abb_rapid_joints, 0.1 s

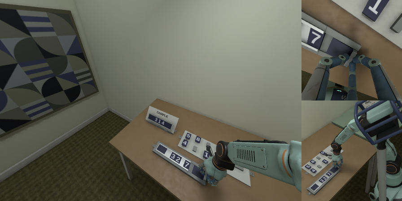R joints -19 21 115 -3 33 108, 389 150 38, 0 3 -100, 7 -100 -3, 8, tips 0 -16 146, 7 7 144, -8 7 143. Torso joints 191. Base. Camera 47 264 676, 64 50 -59, 61 -79 0
MoveAbsJ [-19.1,21.1,115.3,-3.5,32.9,107.9], vmax, fine, tool0;
g_MoveTo 8.3;
Set_thumb [0.0,-15.9,146.2];
Set_index [6.8,7.1,144.2];
Set_middle [-8.1,6.9,143.4];
Set_torso [190.8];
Set_base [0.0,0.0,0.0];

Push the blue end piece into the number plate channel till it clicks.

MoveAbsJ [-20.3,21.8,114.6,-3.8,33.1,109.3], vmax, fine, tool0;
g_MoveTo 0.0;
Set_thumb [0.0,-4.8,141.0];
Set_index [0.8,-2.9,139.2];
Set_middle [-4.1,-0.1,140.4];
Set_base [-0.1,0.0,0.0];
